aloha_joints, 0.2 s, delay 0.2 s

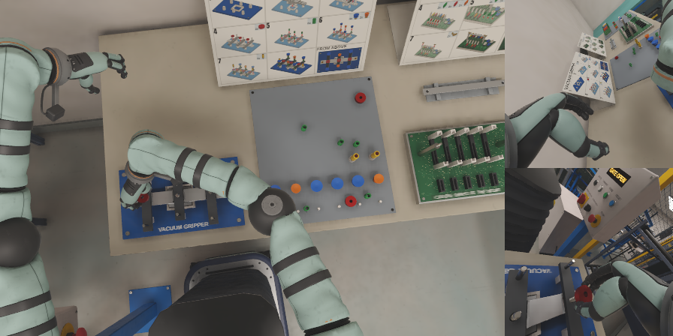R joints 84 7 -73 52 139 -84 -51, 440 136 94, 0 0 -100, -60 80 0, 22, tips 12 22 104, 20 57 105, 5 57 105. L joints 91 31 -43 36 118 -95 -12, 662 124 296, 0 0 -100, -49 87 0, 50, tips 13 -8 105, 20 -71 106, 5 -71 106. Torso joints 300. Base. Camera 308 -125 1042, 17 -2 -99, -15 -99 0
[1.586, 0.545, -0.750, 0.622, 2.063, -1.650, -0.209, 0.62, 0.013, -0.008, 0.105, 0.020, -0.071, 0.106, 0.005, -0.071, 0.106, 1.459, 0.127, -1.270, 0.906, 2.419, -1.464, -0.884, 0.28, 0.012, 0.022, 0.104, 0.020, 0.057, 0.105, 0.005, 0.057, 0.105, 0.300, 0.000, 0.000, 0.000]

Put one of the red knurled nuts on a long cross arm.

[1.587, 0.545, -0.750, 0.622, 2.063, -1.650, -0.209, 0.62, 0.013, -0.008, 0.105, 0.020, -0.071, 0.105, 0.005, -0.071, 0.106, 1.447, 0.076, -1.266, 0.836, 2.411, -1.475, -0.930, 0.09, 0.014, 0.035, 0.100, 0.019, 0.049, 0.103, 0.005, 0.050, 0.103, 0.300, 0.000, 0.000, 0.000]
